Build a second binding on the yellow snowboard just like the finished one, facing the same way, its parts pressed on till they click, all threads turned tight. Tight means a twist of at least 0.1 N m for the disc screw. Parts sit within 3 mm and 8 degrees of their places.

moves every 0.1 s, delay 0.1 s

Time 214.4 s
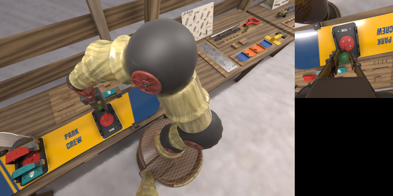C561 R429666323500600500406500465032e505534287

R496504498500551501500
R496503499499550501500
R498503499499532501500
hold
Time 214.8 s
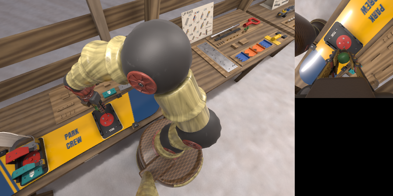C561 R427666323500600501405500532032e503534287

hold
R502503499499501501500
hold
R501500500499501500500
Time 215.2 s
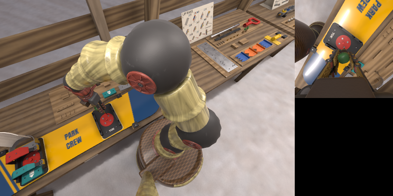C561 R426666323500600501407500536032e503534287

R500496500499497500500
R502496500500479500500
R506496499500459501500
R508497499500449500500
